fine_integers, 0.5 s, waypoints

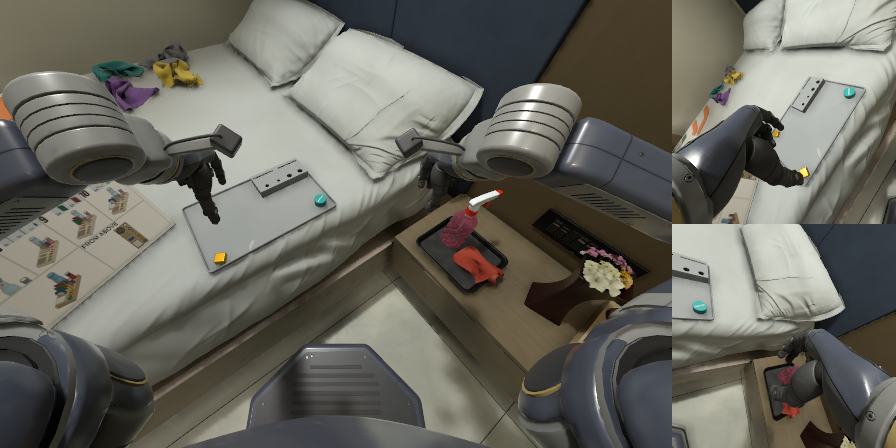R 427 -180 405, -1 1 -100, 99 -10 -1, 45, tips 15 17 125, 24 77 126, 6 77 126, -10 40 66, -21 40 59. L 401 212 428, 0 0 -100, -99 -14 -1, 52, tips 15 0 125, 15 -91 126, 6 -43 74, -10 -41 66, -22 -39 60. Base. Head 0 54. Camera 105 0 756, 58 0 -81, 0 -100 0
42711,-18017,40461,-23251,-20940,42,4541,1463,1680,12470,2401,7706,12565,626,7734,12574,-983,4049,6603,-2145,3959,5922,40075,21236,42810,-23638,20610,-21,5190,1498,-22,12500,1524,-9095,12550,592,-4327,7408,-1015,-4056,6598,-2160,-3872,5984,0,0,0,-11,9501

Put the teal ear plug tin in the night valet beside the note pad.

48477,-9581,34692,-22377,-22018,-31,4773,1472,1549,12468,2419,7793,12561,622,7826,12569,-985,4054,6618,-2118,3953,5860,40071,21236,42813,-23640,20614,-34,2603,1498,-1975,12450,1525,-7560,12537,594,-4326,7396,-1019,-4065,6606,-2131,-3865,5983,-12,-20,-2,-18,9501
